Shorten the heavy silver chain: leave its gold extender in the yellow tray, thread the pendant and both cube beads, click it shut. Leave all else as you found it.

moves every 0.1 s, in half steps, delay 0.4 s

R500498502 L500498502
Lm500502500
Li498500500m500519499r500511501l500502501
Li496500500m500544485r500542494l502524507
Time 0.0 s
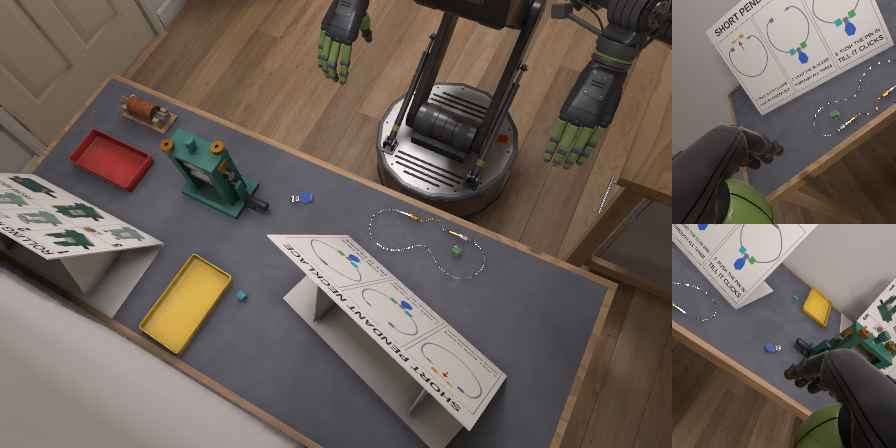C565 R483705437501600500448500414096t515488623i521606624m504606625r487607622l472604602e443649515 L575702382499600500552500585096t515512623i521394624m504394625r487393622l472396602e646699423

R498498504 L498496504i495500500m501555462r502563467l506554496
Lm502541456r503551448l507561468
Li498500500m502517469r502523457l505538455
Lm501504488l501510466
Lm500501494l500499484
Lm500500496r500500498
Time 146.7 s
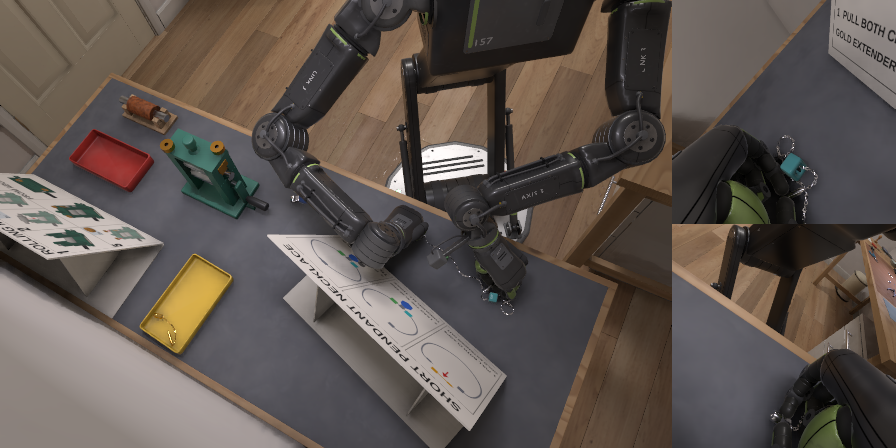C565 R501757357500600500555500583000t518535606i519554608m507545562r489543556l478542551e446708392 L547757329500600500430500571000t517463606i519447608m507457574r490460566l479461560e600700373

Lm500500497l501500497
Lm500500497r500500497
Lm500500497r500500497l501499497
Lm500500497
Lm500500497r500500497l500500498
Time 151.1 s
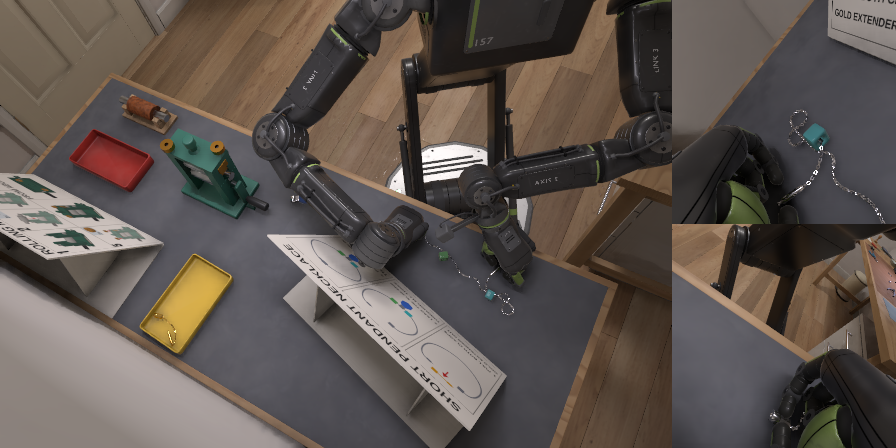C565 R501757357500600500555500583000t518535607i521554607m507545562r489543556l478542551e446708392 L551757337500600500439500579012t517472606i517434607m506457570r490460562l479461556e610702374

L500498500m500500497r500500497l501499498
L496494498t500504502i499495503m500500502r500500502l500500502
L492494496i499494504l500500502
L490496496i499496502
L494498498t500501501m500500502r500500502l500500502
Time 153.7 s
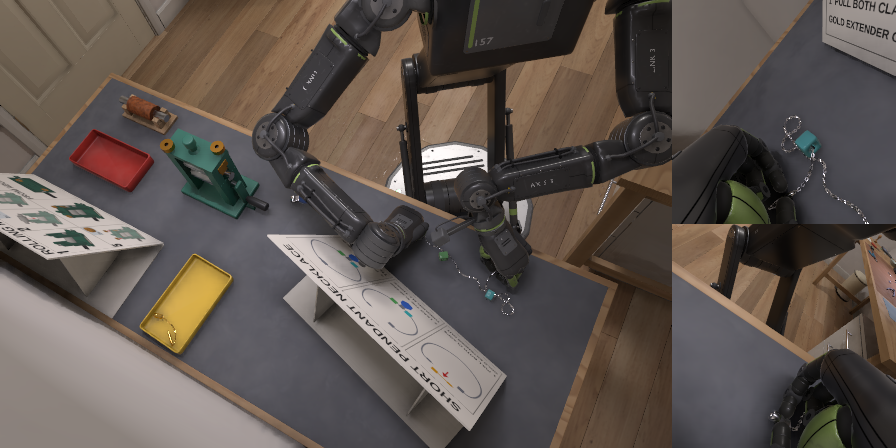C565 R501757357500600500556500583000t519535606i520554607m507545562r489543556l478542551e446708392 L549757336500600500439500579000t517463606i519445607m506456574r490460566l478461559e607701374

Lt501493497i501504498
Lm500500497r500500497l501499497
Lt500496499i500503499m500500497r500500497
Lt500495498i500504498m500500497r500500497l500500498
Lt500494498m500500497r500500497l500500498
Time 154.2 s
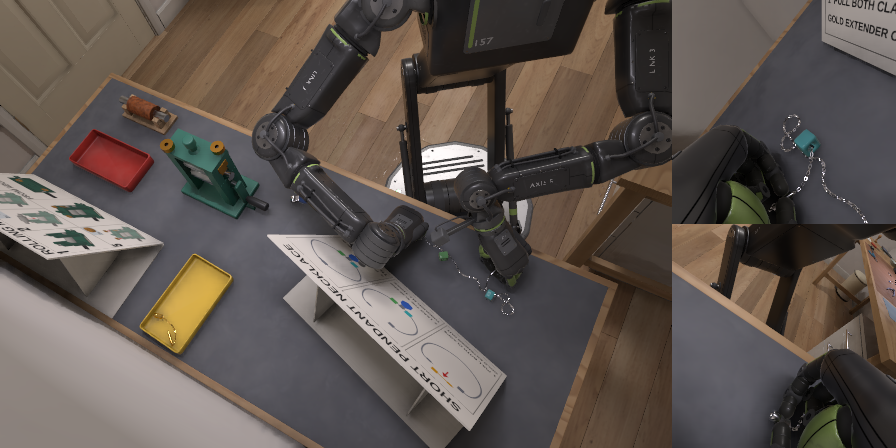C565 R501757357500600500556500583000t519535606i520554607m507545562r489543556l478542551e446708392 L549758336500600500439500579000t518464605i520448606m506456572r490460564l479461558e607702374

Li501505498m500500497r500500497l500500498
Rt500503499i500497499 Lt501493497i501506497m500500497r500499498l500499498
Rt500501500i500499500 Lt501492496i502507496
Rt500498500i500502500 Li502508496m500500501r499499500
Rt500495501i500504500 Lt501491496l500500501
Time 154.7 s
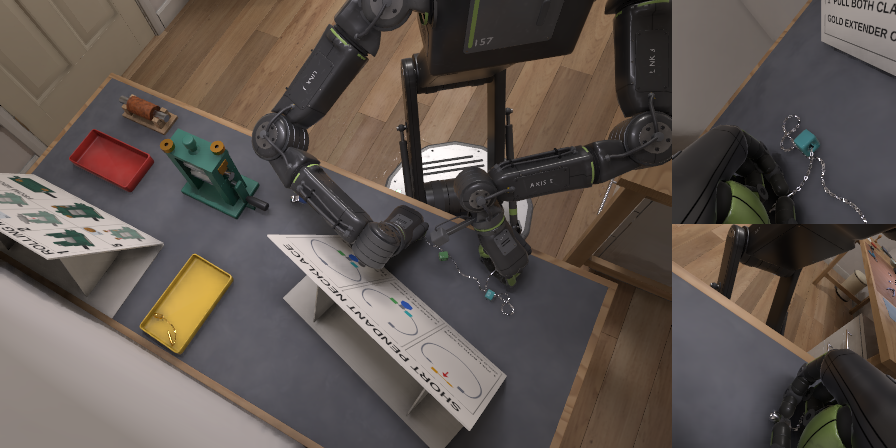C565 R501757357500600500556500583000t519535606i520554607m507545562r489543556l478542551e446708392 L549757336500600500439500579000t518463606i519448607m506456567r490460560l479460554e607702374

Lt501491495i498508495r500499501
Rt500498500 Lt501489495i496507496
Ri500503500m500500501r500500501l500500501 Lt503489494i498508495
Li501510493
hold
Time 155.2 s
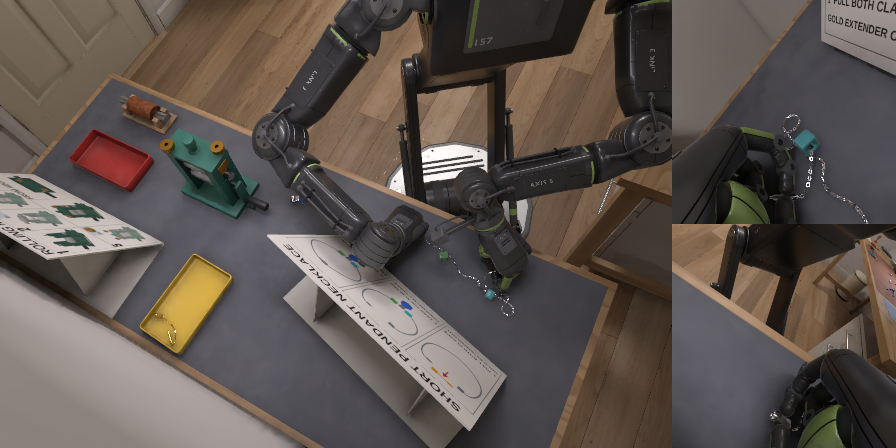C565 R501757357500600500556500583005t518531607i520557607m507545562r489543556l478542551e446708392 L548757336500600500439500579000t517463606i523449607m506456567r490459559l478459554e607702374

Lt503488494i502511492m500500499r500500499
hold
Lt503487493i502512491l500500499
hold
Lt503486492i502514490m500500499
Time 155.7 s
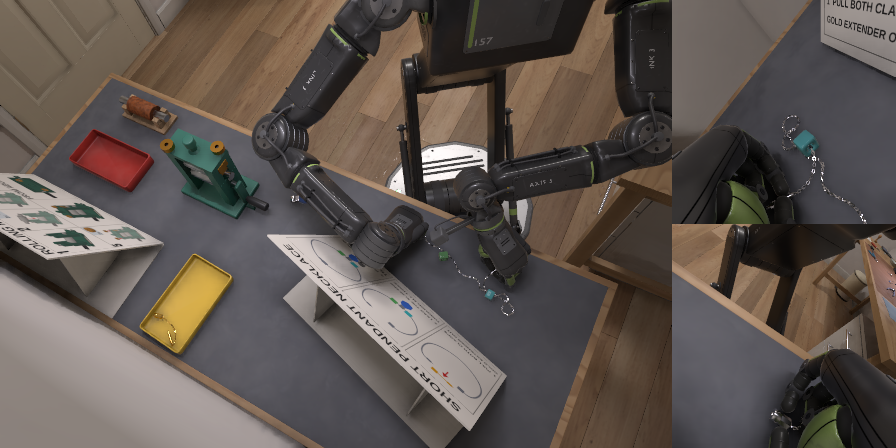C565 R501757357500600500556500583007t518531607i520560607m507545563r490543557l478542552e446708392 L548757336500600500439500579000t517463605i519448607m507456567r490458560l478459554e607702374

R502494502t499494500i499507500m500499503r500500502l501499502 L502500502
R500478502t499490499i498513500m500498507r500498504l500499503 L504488502t504484491r499499499l501499499
R498464504498500498500t499491500i498511500m500498508r500500504l501498505 L504476502i503515489m500500499
R491472516490502494500t499495500i498506500m500500506r500499505 L502466502
R482488531483502487500i499502500m500500504r500499505 L502464502t504483490i503516488r500500499l500500499
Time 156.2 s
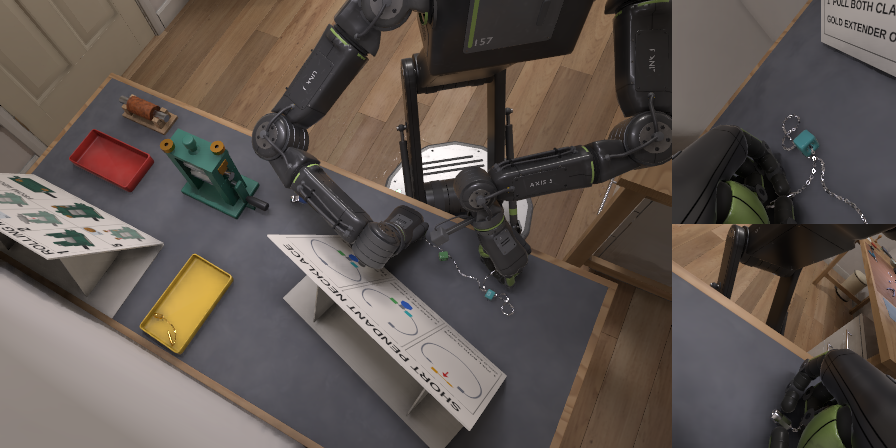C565 R501756357500600500556500583009t518530607i519562607m507545564r490542558l478542552e446708392 L548757336500600500439500579000t517463605i520448607m507456566r490458559l478460553e607702374

R470498547475502483500l500500502 L500464500504500506500i504517487m500499499
R459498554471498483500 L502466496507502512500t504482489
R451484554476486493500m500500501 L504472490513504523500
R448466547486474507500l501500501 L505478486517504529500t505481488i505518485m500500499r500499499
R450458540493470516500 L507484484516504533500e542502504
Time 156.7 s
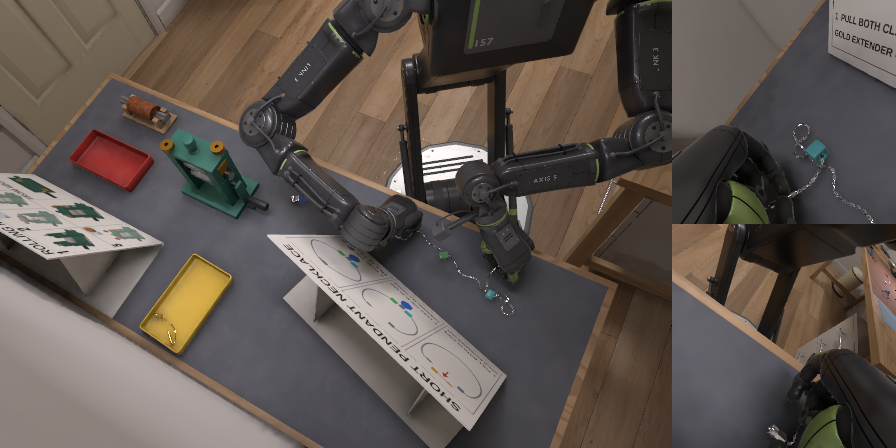C565 R497752362508599488557505582023t517521606i517573607m507543573r490540565l478540558e436702402 L548750336499600501439498579000t517462606i519448608m507456565r490458557l478459552e608699372

R448460533499468520500 L505488484516504535500e540504506
R438464531505468520500l500499501 L505490486518504535500e538508508
R426472530509470516500 L503492488518504533500
R419488528515474513500 L503494488518504533500
R417500526520478509500 L503494488518504535500
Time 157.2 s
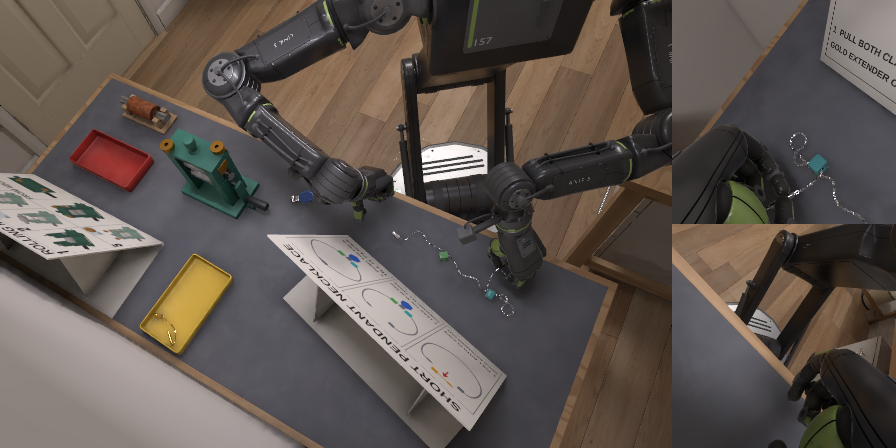C565 R483744373507597477537519591023t517521606i517573607m507543574r490540566l479540559e425686414 L548744333474595515446472579000t517462606i519448608m507455563r490457557l478459552e619699373

R419506522520482505500 L505496486516504535500
R423508520520484503500 L505496488514504535500
R437508517516488503500 L507494488514502537500
R455506514512492505500 L506492490512500537500
R478502509 L508490492508500536500
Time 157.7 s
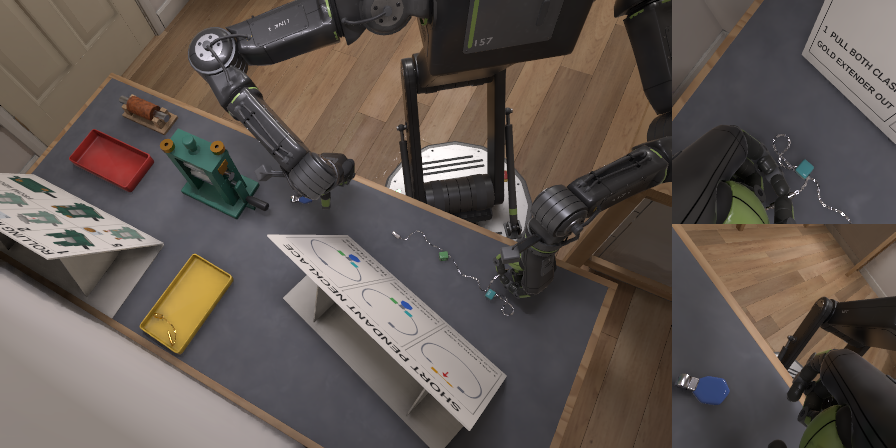C565 R462742380502600491514509599023t517521606i517573607m507543574r490540566l478539560e422676419 L547742329447579532462444574000t517462606i519448608m507455563r490457557l478459552e626703376

R494498504502498502500 L508488494506498538500
R502498502 L510486495502494538500
L514484497498492538500
L516480503492488534500
L518476507486484531500e538530544
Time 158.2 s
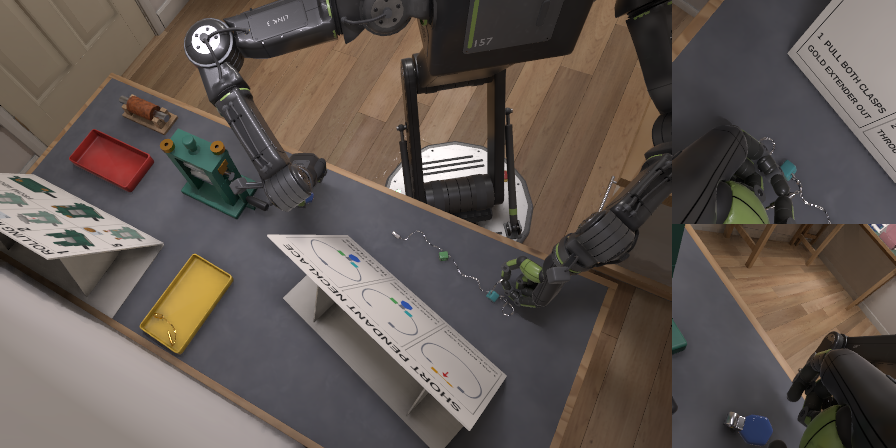C565 R451743383500600500507500600023t517521606i517573607m507543574r490540566l478539560e422674420 L547739326425553539485428568000t517462606i519448608m507455563r490457557l478459552e631709382

L518474507483482529500
L516474505483480529500
L514476503485478529500
L510476502487478527500
L506476498487478525500
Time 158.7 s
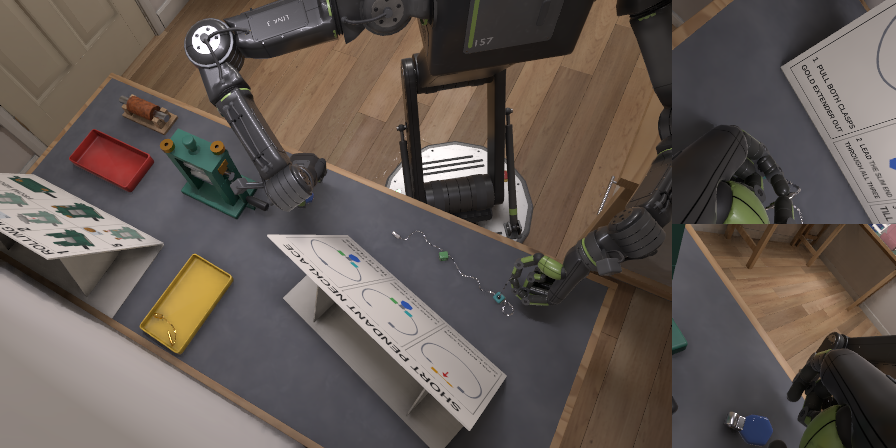C565 R451743383500600500506500600023t517521606i517573607m507543574r490540566l478539560e422674420 L551733326408530526499432573000t517462606i519448608m507455563r490457557l478459552e640718392

L502478496489478523500i505519484m500500499r500500499l500499499
L500484496493482520500
L500488498495486514500
L500492500
hold
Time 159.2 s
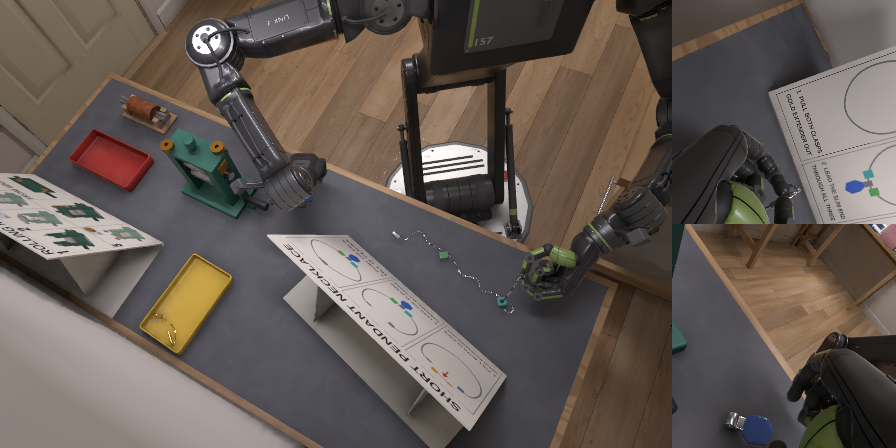C565 R451744383500600500506500600023t517521606i517573607m507543574r490540566l478539560e422674420 L552726325400508504499441581000t517462606i519448608m507455563r490457556l478458551e643726404

hold
hold
hold
hold
R502496502
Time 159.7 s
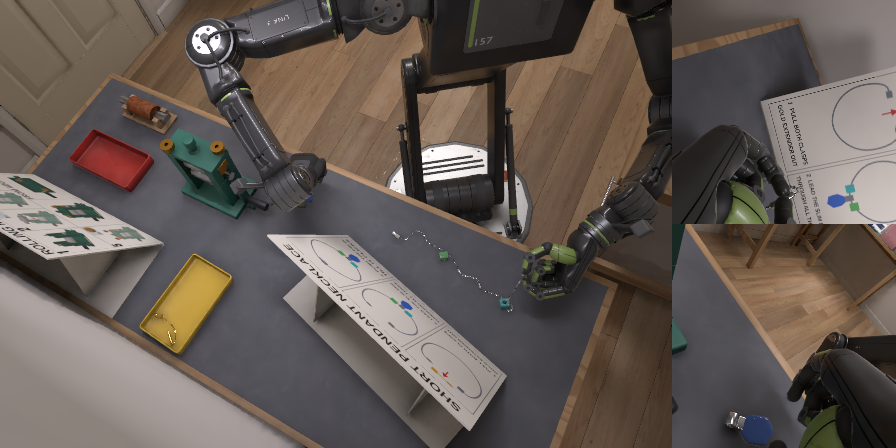C565 R451744383500600500506500600023t517521606i517573607m507543574r490540566l478539560e422674420 L552724324400502498497442582000t517462606i519448608m507455562r490457556l478458551e642728407

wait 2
R502498502
hold
R502502502 Lt505481489i505519483
R502518504500492500500
R502534506500484500500
R502542506500484500500
R502542504500488500500
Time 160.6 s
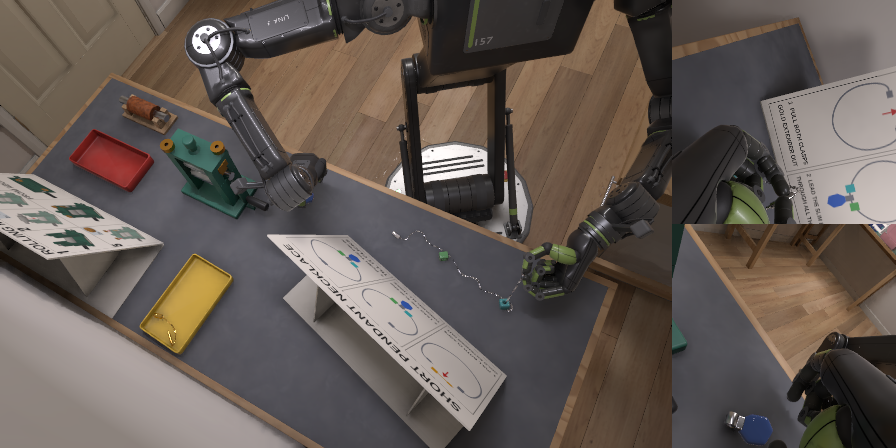C565 R451744383500600500506500600023t517521606i517573607m507543574r490540566l478539560e422674420 L552724324400502498497442582000t517462606i519448608m507455562r490457556l478458551e642728406

R502538504
R502532504 L502496502
R502518502
R502504502498498500500
hold
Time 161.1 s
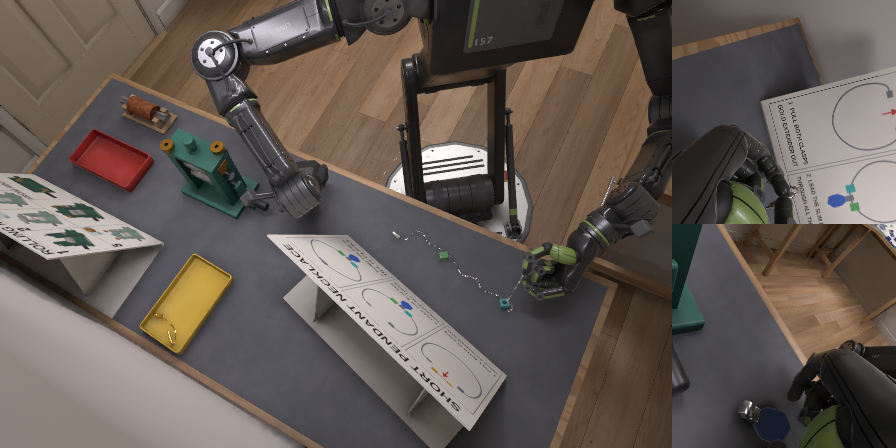C565 R451754384500600500495500600023t517521606i517573607m507543574r490540566l478539560e423681418 L552724324400503498497442582000t517462606i519448608m507455562r490457556l478458551e642728406

R502500502500500500500
Ri499500501
R504502504
R506506504
R506506504 L502498502
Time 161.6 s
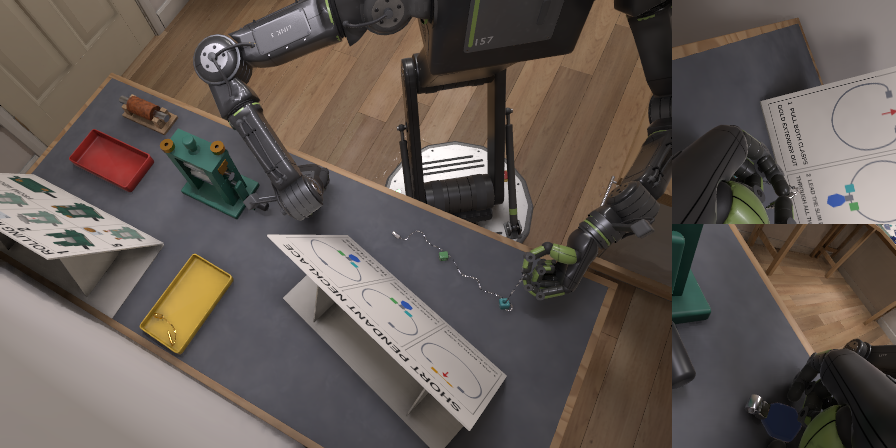C565 R451757384500600500495500600023t517521606i517573607m507543574r490540566l478539560e423682418 L552724324400502498497442582000t517462606i519448608m507455562r490457556l478458551e642728406

Ri499501502
Rt499499501i499502502
Lt506481490i505519482
R504504504i499502503
R502502502i499503503
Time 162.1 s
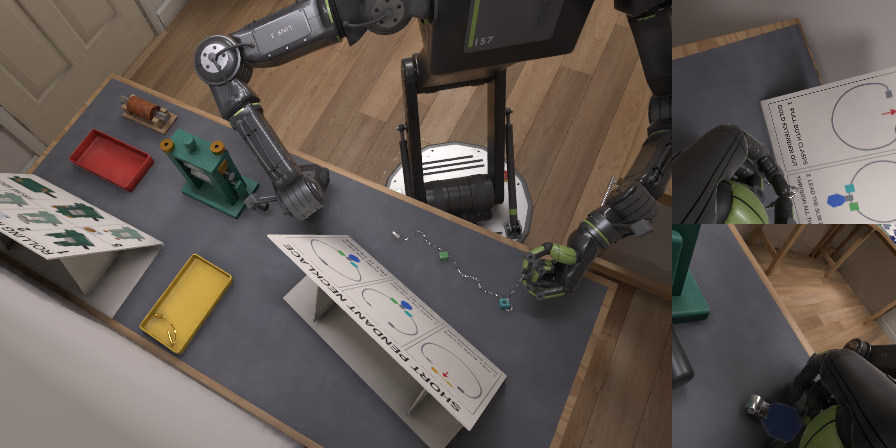C565 R452757384500600500495500600022t517521606i517572607m507543574r490540566l478539560e423682418 L552724324400502498497442582000t517462606i519448608m507455562r490457556l478458551e642728406

R500498500
hold
Ri499503502
hold
Rt500501500
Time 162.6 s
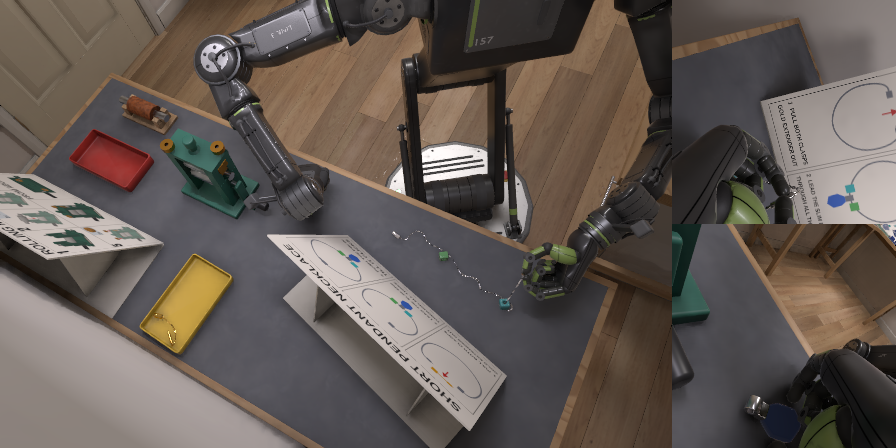C565 R451757384500600500495500600023t516520607i517573608m507543574r490540566l478539560e423682418 L552724324400502498497442582000t517462606i519448608m507455562r490457556l478458551e642728406

Rt501506500i500496501
Ri501495500
Ri501494500
Ri501494500
Ri500495500
Rt500501500i500495500
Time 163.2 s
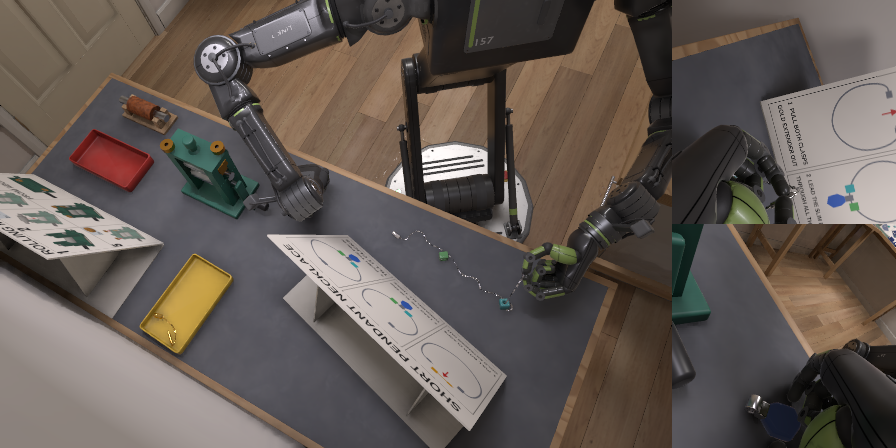C565 R451756384500600501495499600020t517523607i517572608m507543574r490540566l478539560e423682418 L552724324400502498497442582000t517462606i519448608m507455562r490457556l478458551e642728406

Rt500499499i500499499
Rt500502498i501496498m500500498r500500498l501501498
Rt500506497i501494497m500500497r500500497
Rm500500497l501501497
Rt501507498i501492498m500500497r500500497
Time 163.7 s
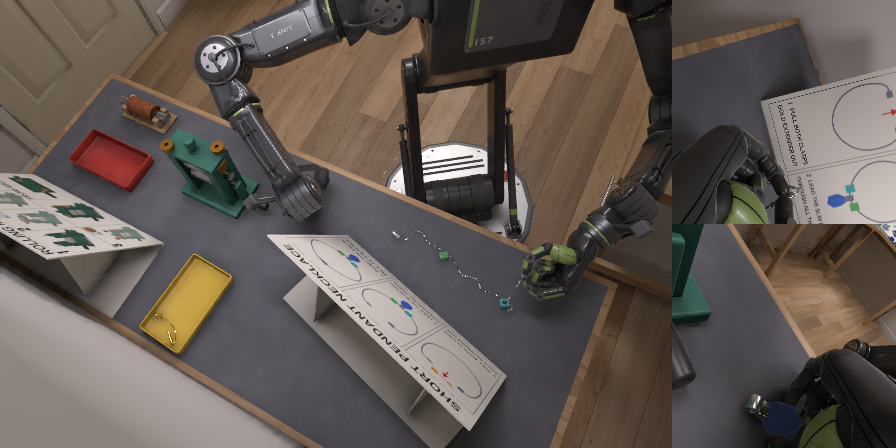C565 R451757384500600500495500600014t517525607i517565608m507543574r490540566l478539560e423682418 L552724324400503498497442582000t517462606i519448608m507455562r490457556l478458551e642728406

Rm500500497r500500497l501500498
Rm500500497l500500498 L502498502
Rt500506498m500500497r500500497l500500498
hold
Rm500500497r500501497l500501498
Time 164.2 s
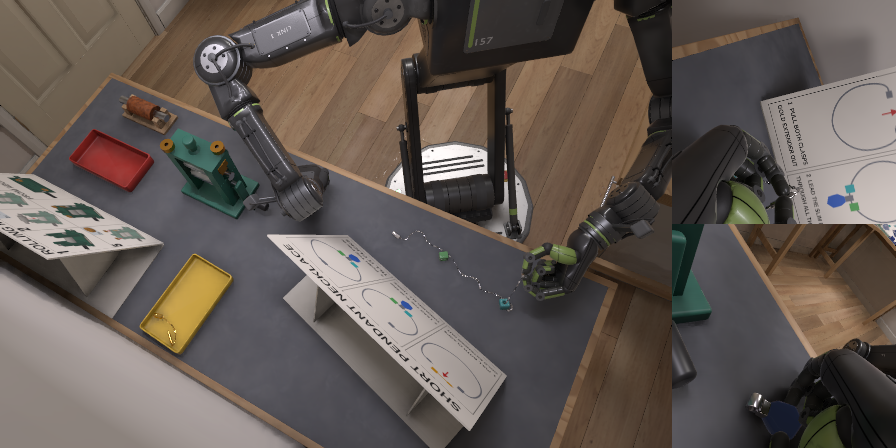C565 R451757384500600500495500600012t517527606i518565607m507543570r490540562l479540557e423682418 L552724324400502498497442582000t517462606i519448608m507455562r490457556l478458551e642728406

R502486502 Lt506482491i505520481
R504462502500502500500m500500497r500501498l500501498
R508448502500512502500
R516450505502524506500
R522460507502532506500m500501499r500501499l500501499
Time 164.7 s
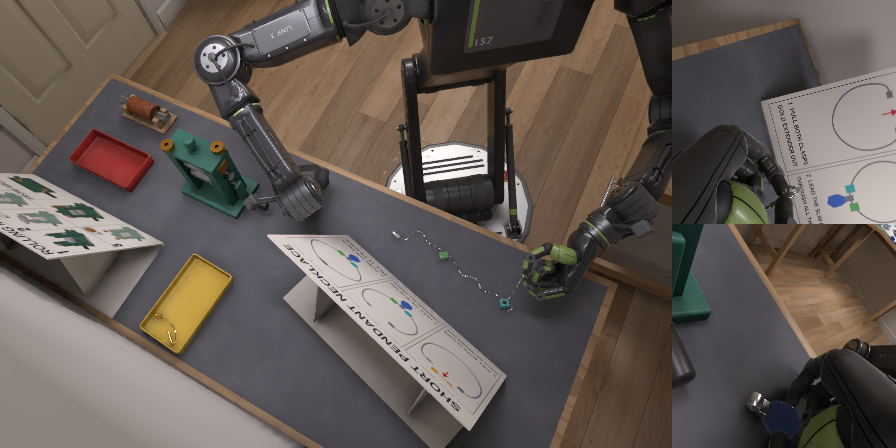C565 R451757384500600500495500600012t518528606i518565608m507544566r490541558l478541553e423681418 L552724324400503498497442582000t517462606i519448608m507455562r490457556l478458551e642728406

R522468507502536508500
R522474507502538508500
R524478507504538506500
R524480507504538506500
R522480507502538506500
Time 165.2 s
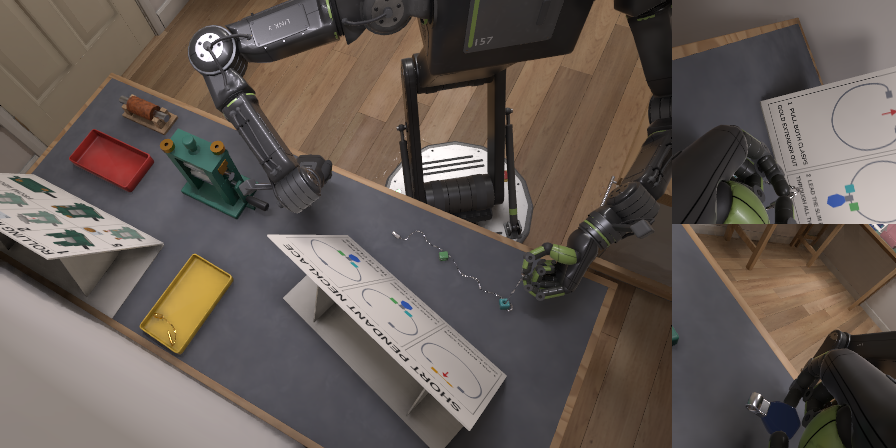C565 R455746385497600501514499599012t518528607i518565608m507544563r490542557l478542552e422676419 L552724324400502498497442582000t517462606i519448608m507455562r490457556l478458551e642728406

R522480507502538508500
R522480507502538508500 L502496502
R522482507502536506500
R522482507502536506500
R524482505502538506500
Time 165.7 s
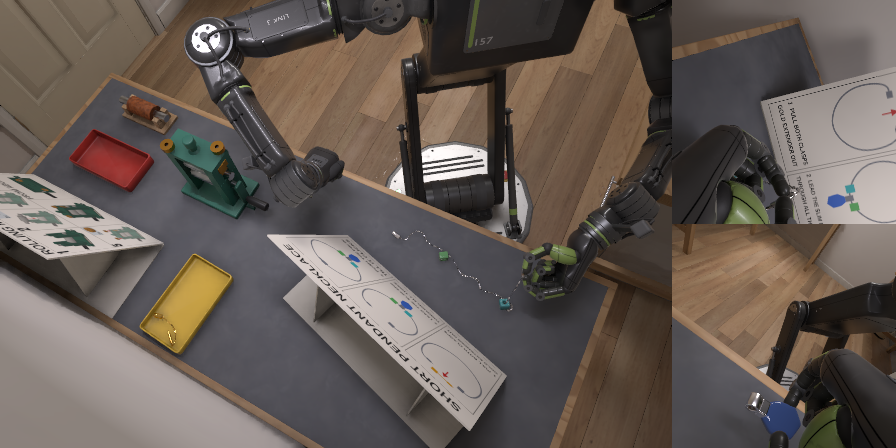C565 R460740386491599506547499588012t518528607i518565608m507545563r490542556l478542551e422672421 L552724324400502498497442582000t517462606i519448608m507455562r490457556l478458551e642728406

R524482503502538506500
R524484503502538506500
R524484501502538506500
R528486499502538504500
R528488495502538504500
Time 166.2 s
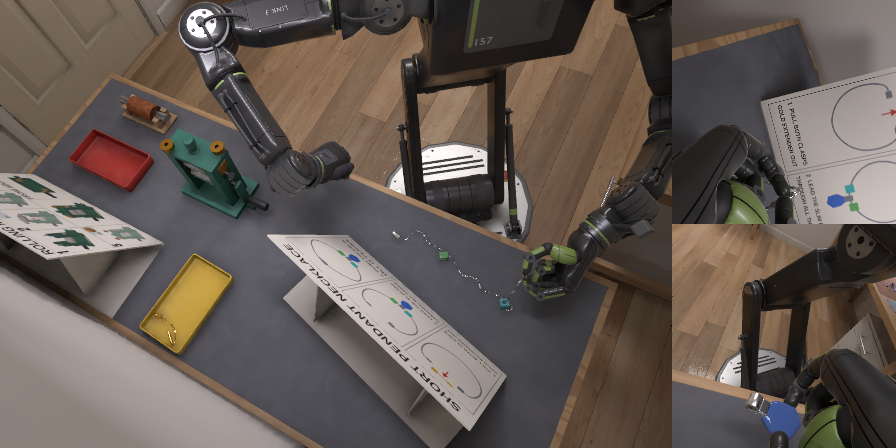C565 R466736387487598512574502567012t518528607i518565608m507545563r490542556l478542551e421665423 L552724324400503498497442582000t517462606i519448608m507455562r490457556l478458551e642728406

R528488493502538504500
R530490492502536504500
R533492490502536504500
R535494488500538504500
R535496486500538504500
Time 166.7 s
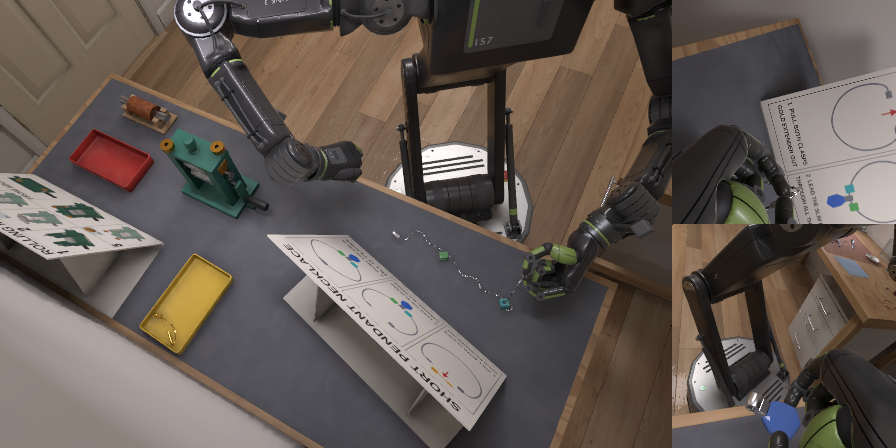C565 R472733387488597519593505537012t518528607i518565608m507545563r490542556l478542551e421660425 L552724324400502498497442582000t517462606i519448608m507455562r490457556l478458551e642728406

R535498482500538502500
R537500480500538500500
R537500478500538502500
R539502476500538502500 Li505520480
R539506476500538500500 L502496500
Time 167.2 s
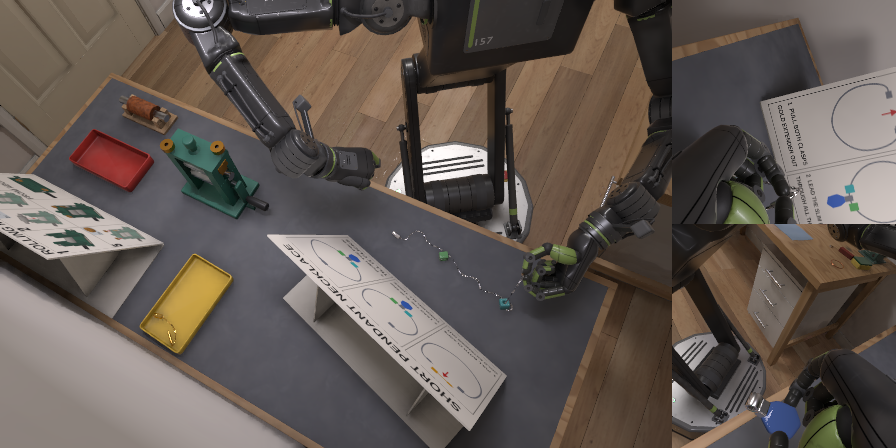C565 R481732383491597524600508503012t518528607i518565608m507545563r490542556l478542551e421659425 L552724324400502498497442582000t517462606i519448608m507455562r490457556l478458551e642728406

R539508474498538500500
R539508472498538500500
R540508470498538500500
R540510470498540498500
R531506476498530498500
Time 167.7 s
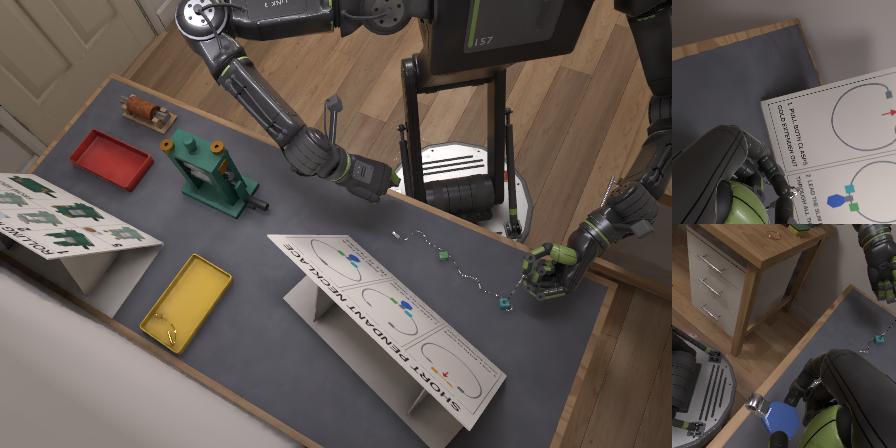C565 R491733376499596526594509468012t518528607i518565608m507545563r490542556l478542551e421665423 L552724324400503498497442582000t517462606i519448608m507455562r490457556l478458551e642728406

R516502491500514500500
Rt499506497i502492496r500501499
R502498502
R502498502498500500500
hold
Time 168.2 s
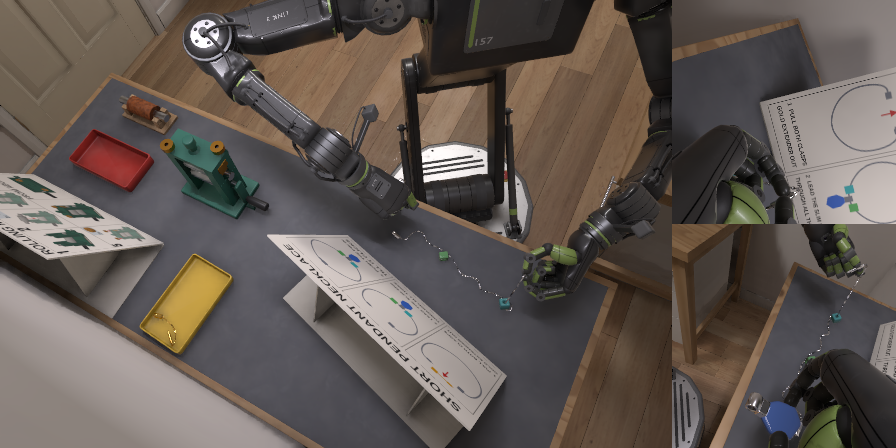C565 R500736369508597524580508441012t518528607i518565608m507545563r490542556l478542551e422673420 L552724323400503498497442582000t517462606i519448608m507455562r490457556l478458551e642728406

Lt506482492
R508500496500510500500
R523504483500524500500
R535508474500534500500
R540510470498538500500
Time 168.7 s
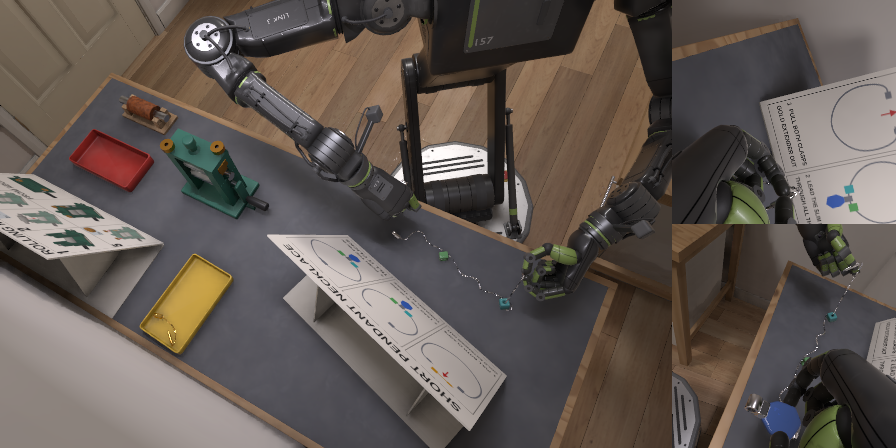C565 R500736369508597524580508441012t517528607i518564607m507545563r490543556l478542551e422673420 L552724324400502498497442582000t517462606i519448608m507455562r490457556l478458551e642728406

R539510472498538500500
R537508472498538500500 L502498502498500502500
R537508472498540500500
R537510472498540498500
R539510472498538498500e538564468
